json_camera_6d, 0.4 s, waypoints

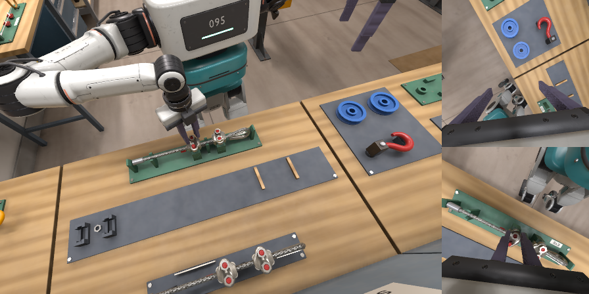R -97 -34 660, 5 48 88, 81 -53 25, 29. L 361 -323 554, 4 48 88, -6 88 -48, 128. Base. Camera 646, -5 -48 -87
{"right": {"position": [-0.097, -0.034, 0.660], "rotation": [-0.584, -0.697, 0.416, 0.810, -0.532, 0.246], "gripper": 0.029}, "left": {"position": [0.361, -0.323, 0.554], "rotation": [0.997, 0.034, -0.069, -0.063, 0.876, -0.479], "gripper": 0.128}, "base": [0.000, 0.000, 0.000]}

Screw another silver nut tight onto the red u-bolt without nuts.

{"right": {"position": [-0.097, -0.034, 0.660], "rotation": [-0.721, -0.590, 0.365, 0.692, -0.649, 0.317], "gripper": 0.013}, "left": {"position": [0.361, -0.323, 0.554], "rotation": [0.997, 0.034, -0.069, -0.063, 0.876, -0.479], "gripper": 0.128}, "base": [0.000, 0.000, 0.000]}
